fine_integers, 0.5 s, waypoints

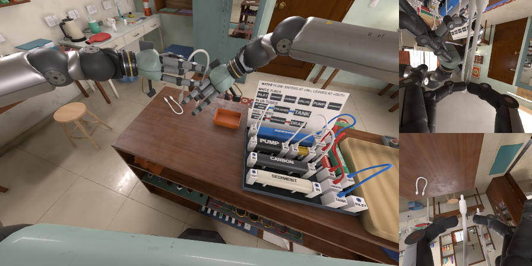R 576 59 1146, 3 73 -68, -96 21 18, 24, tips 0 -22 129, 23 103 129, 0 20 130, -23 103 129. L 564 84 1266, 48 -86 -17, 87 49 -2, 0, tips 0 12 130, 23 -77 145, 0 -6 133, -23 -87 142. Base. Head 6 50. Camera 131 8 1475, 63 6 -77, 10 -100 0
57633,5946,114562,-14894,19983,8454,2403,0,-2151,12866,2303,10260,12904,0,2022,13042,-2303,10285,12899,56389,8445,126646,9066,15695,-7849,11,0,1171,12993,2303,-7745,14506,0,-610,13266,-2303,-8668,14155,0,0,0,975,8811

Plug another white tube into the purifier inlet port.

57747,6173,114391,-14898,19985,8456,968,0,-1508,12870,2303,10223,12948,0,1122,13044,-2303,10286,12912,56434,8456,126653,8986,15739,-7794,25,0,198,12385,2303,-7804,14528,0,974,12154,-2303,-8872,14015,1,6,2,975,8811
